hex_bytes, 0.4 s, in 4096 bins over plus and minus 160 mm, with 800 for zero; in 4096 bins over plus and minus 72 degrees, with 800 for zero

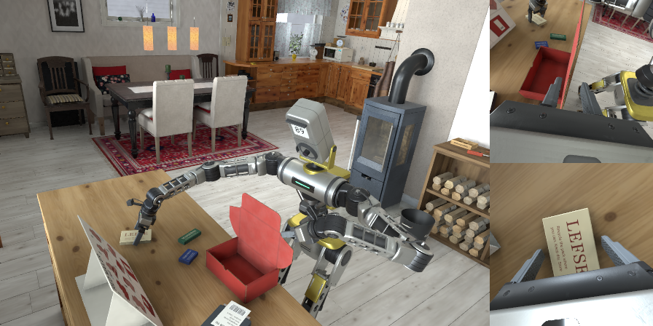R -422 945 1298, -41 91 -9, -22 0 98, 109. L 200 708 1032, -53 57 62, 76 0 65, 36. Base. Camera 1795, 2 40 92, 100 -6 0

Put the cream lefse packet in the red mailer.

7FA80581A7FA80080C093800800800800800800AC0800800800
